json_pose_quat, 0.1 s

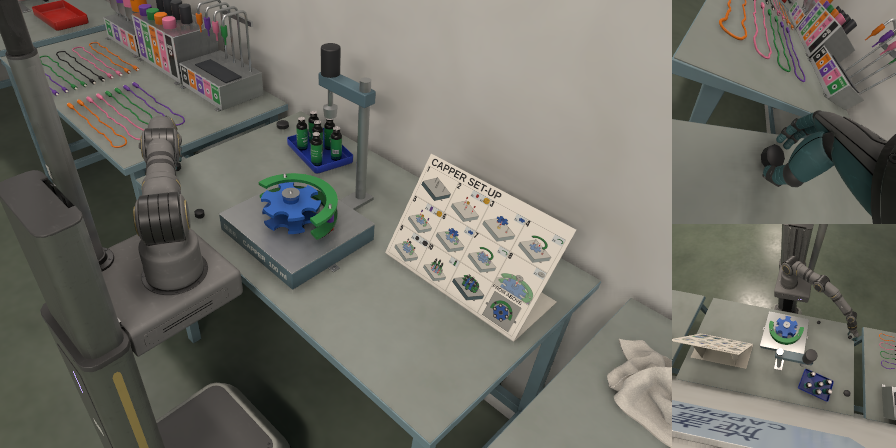R 387 573 26, 0 0 -100, 65 76 -1, 35, tips 13 16 104, 20 64 105, 5 65 105. Base. Camera -339 -947 1082, 54 56 -63, 73 -69 1
{"arm": {"position": [0.387, 0.573, 0.026], "rotation": [0.001, -0.348, -0.937, 0.002], "gripper": 0.035, "thumb": [0.013, 0.016, 0.104], "index": [0.020, 0.064, 0.105], "middle": [0.005, 0.065, 0.105]}, "base": [0.000, 0.000, 0.000]}

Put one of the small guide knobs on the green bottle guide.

{"arm": {"position": [0.387, 0.574, 0.018], "rotation": [0.001, -0.348, -0.938, 0.002], "gripper": 0.028, "thumb": [0.013, 0.020, 0.104], "index": [0.020, 0.059, 0.105], "middle": [0.005, 0.061, 0.105]}}
